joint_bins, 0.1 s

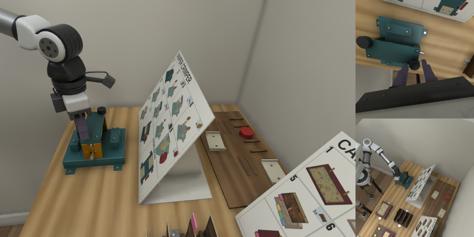R joints -108 103 96 143 87 75 -44, 475 178 128, 0 0 -100, 18 -98 0, 36. Torso joints 677. Base. Camera 511 -305 480, 37 74 -57, 91 -40 7

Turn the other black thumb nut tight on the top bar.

128 129 127 128 127 127 89 83 127 128 128 128
